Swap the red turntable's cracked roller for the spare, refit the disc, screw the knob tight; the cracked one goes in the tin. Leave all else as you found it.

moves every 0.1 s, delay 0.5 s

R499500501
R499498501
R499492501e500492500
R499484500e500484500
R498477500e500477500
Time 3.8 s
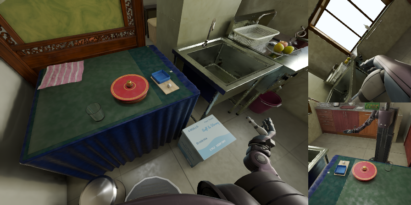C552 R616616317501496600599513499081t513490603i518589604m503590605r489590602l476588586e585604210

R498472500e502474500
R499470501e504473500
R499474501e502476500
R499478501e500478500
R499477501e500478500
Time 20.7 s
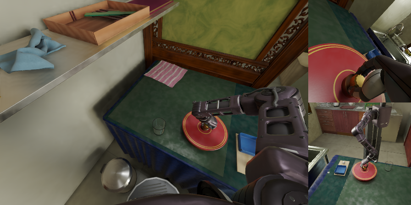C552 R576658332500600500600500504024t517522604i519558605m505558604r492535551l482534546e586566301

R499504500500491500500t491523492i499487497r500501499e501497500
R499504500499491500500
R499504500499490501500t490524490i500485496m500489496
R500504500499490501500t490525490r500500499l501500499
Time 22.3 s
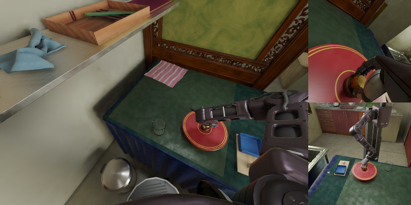C552 R576659332501600500593499536023t506522603i521555605m506560605r492536548l482535544e591566297

R501504496499504500500t500497499i500504500m500504500
R501502496499504500500t501494500i500508501m500507501r500500501l500500501
R501498497499503500500t504494500i499510501m500508501r500500503l500499503
R501496497499511500500t505496501i499510501m499508501r500498505
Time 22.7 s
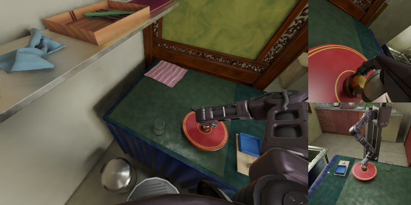C552 R576659333501600500594499535025t506520604i521555605m506560605r492536548l482534543e591566296

R500496499500526500500t504499501i498507501m499503501r500499503l501498503
R498498499500539500500i499501500m500497500l500499504e486503512
R498499500500544500500t502501500i500498500m500495500r500500502e482502515
R498499500500538500500e483500514
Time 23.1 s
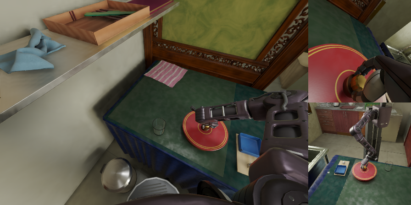C552 R576658332501600500595499531035t508515604i521560605m506565605r492536549l482534545e590566296

R499499500500522500500
R499499499500508500500r500500501
hold
Rr500499501
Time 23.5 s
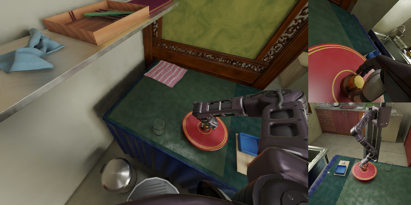C552 R576658331500600500598500481038t512514604i520565605m505565605r492535553l482532549e586567300

Rt500504500i500495500m500495500
R499500500500499500500
R499500499500498500500t500504500i500495500m500495500
R499500499500496500500t500504500i500496500m500496500
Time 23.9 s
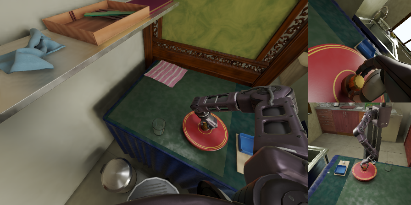C552 R576658332500600499595500469037t513515604i520564605m505564605r492535554l482533550e583567302

R499499499500495500500m500499500
R499499499500492500500m500498499
R499500499500487500500t500509498i499495499m500495498r500500498l501501499
R500500499500471500500t501514496i499492498m500492497l501500498
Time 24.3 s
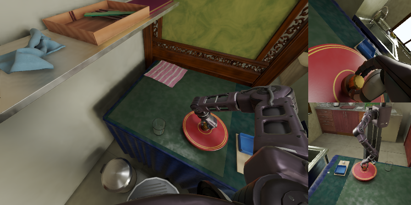C552 R576658332500600499596500471029t513518604i520559605m505559606r492534555l482533550e583567302

R500499500500454500500m500493498r500500497l501500498
R499500499500443500500t500515497i499491498m500492498l500500498e527494477
R498500499501439500500i499492498m500493498r500500498l500500498e534503465
R498500499501439501500r500500498l500500498e538508454
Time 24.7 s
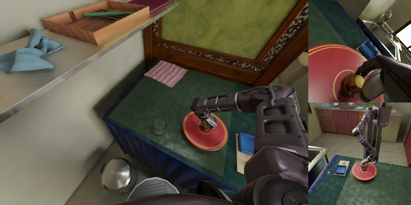C552 R576658332500600499598500480027t513519604i520559606m505559605r492534555l482533550e584567301

R499499500501439500500
R499499500501439500500r500500498l500501498e529496457
R499499500500439500500
R499499500500438500500
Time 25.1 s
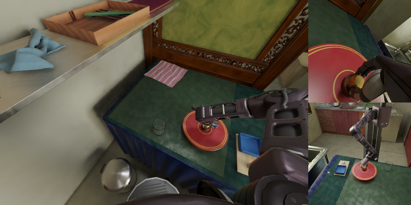C552 R576657332500600499583500556025t513520604i520558605m505558605r492533551l482533547e593565294

R499499500501439500500t501515496r499501498l500501498
R499499500501439501500
R499499500500439501500
R498498501500439501500e491499518
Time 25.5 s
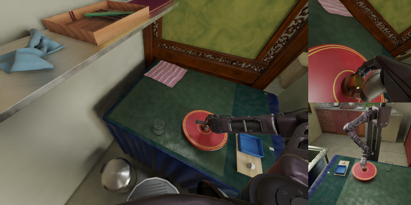C552 R576658332501600499516501599025t513520605i520558605m505557605r492533549l482534544e604565278

R498498501500439500500r500501500
R499500499499439499500e486519518
R499499498500439499500
R499500498499439500500
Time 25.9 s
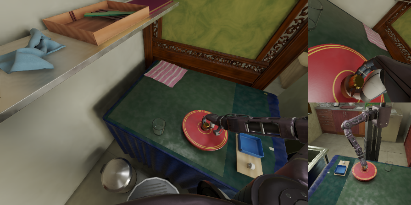C552 R576658332500600501447500585025t513520604i520558605m505557605r491534548l482535543e606561276

R499500499499439500500
R499499499499440500500t500512497i499492498m500494498r500501499
R499499498500439500500t500514497m500493498
R499500498500439500500t500514496i499491498e462506531
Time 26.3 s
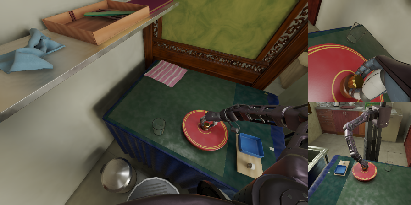C552 R576657332500600501402500519025t513520604i520558605m505557605r492535547l482535543e600566284

R499499499500442499500t500512497i499492498m500494498e463497531
R499499499499459499500t501510498i499494499m500495499
R499499499500480499500
R500499499500496500500t501512497i499493498m500494498
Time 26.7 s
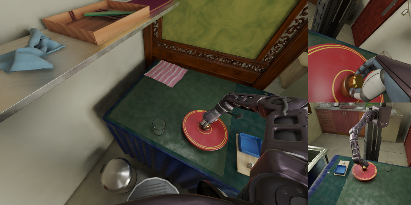C552 R576657332499600501419500442025t513520604i520558605m505558605r492536547l482535543e588572297

Rt500510497i500494498m500495498
Rt500511497i500493498
Rt501513497m500494498
R499499499t501507499i499496499m500496499
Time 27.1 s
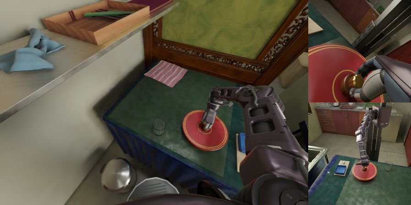C552 R576657332500600500463500407026t513520604i520558606m505558606r492536547l482535543e578571305

R499499499500502500500t500501500i499500500m500499500
R499499499500504500500t500498500i500502500m500502500
R499499499500505500500t500496500i500504500m500504500
R499500499501514500500t500496500i500504500m500504500
R499500499501532500500m500504500
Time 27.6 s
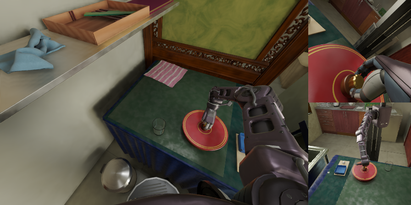C552 R576657332500600500463500407026t512520604i520558605m505558605r492536547l482535543e577571305

R500500498500548500500t500499500i500502500r500498502l501498502
R500499498500556500500r500498505l500499504
R499499498500558500500r500499504e539494467
R498498499500558500500r500500503l500500502
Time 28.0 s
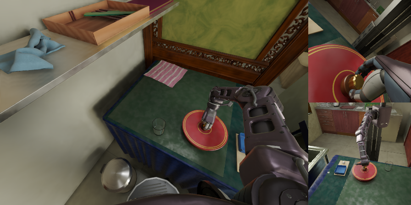C552 R576657332500600500451500413035t512515604i520563605m505562606r492536547l482535543e578571304

R499498499501557501500l500500503
R499498500501558501500r500500502
R499499499501558500500
R499499499500557500500r500500502
